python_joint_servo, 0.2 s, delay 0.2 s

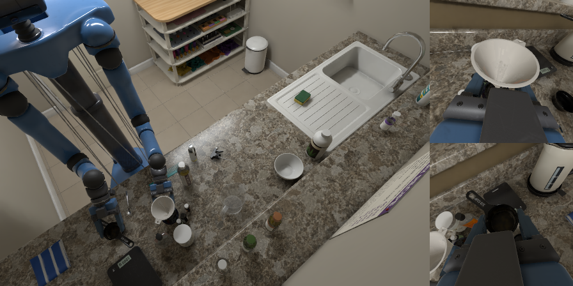R joints -14 24 106 -26 -86 25, 674 -165 230, 72 -27 -64, -34 -94 0, 67. L joints -10 14 92 22 -41 -22, 700 46 139, 84 -40 -38, -43 -90 0, 64. Torso joints 761. Base. Camera 1103 79 1215, -43 28 -86, 61 79 -4
right.servo_j([-0.249, 0.420, 1.858, -0.451, -1.507, 0.442])
right.gripper.move(0.067)
left.servo_j([-0.183, 0.250, 1.609, 0.376, -0.720, -0.391])
left.gripper.move(0.064)
torso.move(0.761)
base.move(0.000, 0.000, 0.000)

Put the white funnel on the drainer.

right.servo_j([-0.174, 0.460, 1.867, -0.197, -1.473, 0.193])
right.gripper.move(0.066)
left.servo_j([-0.183, 0.273, 1.693, 0.337, -0.821, -0.338])
left.gripper.move(0.063)
